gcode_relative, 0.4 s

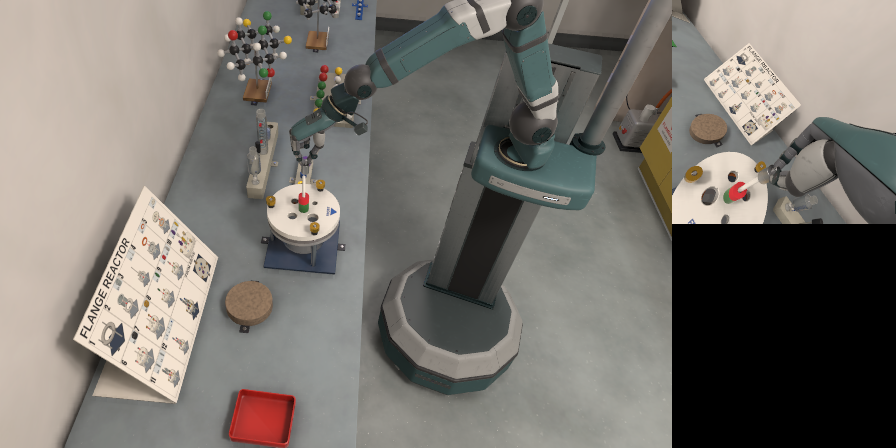R 369 -498 325, 2 -5 -100, 51 -86 6, 0, tips 15 36 124, 17 54 125, 6 45 63. Base. Camera 1262 -127 1173, -64 -20 -74, -35 93 5

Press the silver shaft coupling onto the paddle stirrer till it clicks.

G91 G1 X0.3 Y-1.2 Z-4.3 A-0.2 B0.4 C1.1 S0.5
